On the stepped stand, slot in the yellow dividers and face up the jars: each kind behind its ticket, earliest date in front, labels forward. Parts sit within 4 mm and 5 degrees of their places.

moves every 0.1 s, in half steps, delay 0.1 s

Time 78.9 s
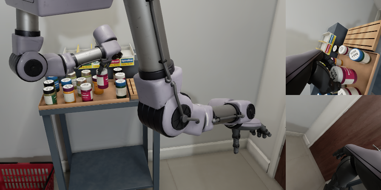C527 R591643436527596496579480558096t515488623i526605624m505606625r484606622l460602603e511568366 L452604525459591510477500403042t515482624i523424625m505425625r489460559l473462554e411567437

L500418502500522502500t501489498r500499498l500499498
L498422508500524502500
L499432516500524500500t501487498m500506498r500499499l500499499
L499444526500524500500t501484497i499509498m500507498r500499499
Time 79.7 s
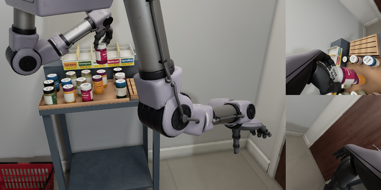C527 R592643436527596496579480558096t515488623i526605624m505606625r484606622l460602603e511568366 L452578532464591522447500415043t515482624i523424625m505425625r488457556l472460551e400565453

L499496576500524500500t502482497
L499498580500524500500t502484497i499509498m500507498
L499500582500524498500t502486497i499508498
L499500582500526498500t501487498m500506499
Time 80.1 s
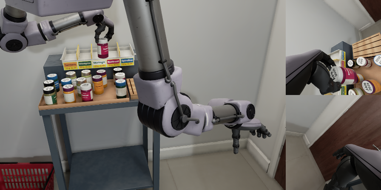C527 R591643436527596496579480558096t515488623i526605624m505606625r484606622l460602603e511568366 L452576548468590528433499426043t515482624i523424626m505425625r488457556l472460551e382552479

L501500582500524498500i499508499
L503502584500524498500t501483497i499509499m500507498
L506502586500524498500t501482497
L506500586502524498500
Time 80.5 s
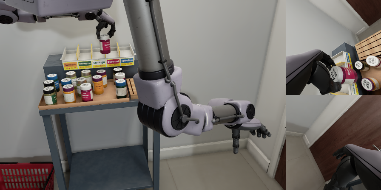C527 R591643436527596496579480558096t515488623i526605624m505606625r484606622l460602603e511568366 L452576565474591533421499438043t515483624i523424625m505425625r488457556l472460551e372532499

L506498586502524498500t501483497
L503500582502524500500
L501498582500526500500
L497500584500526500500t501485497
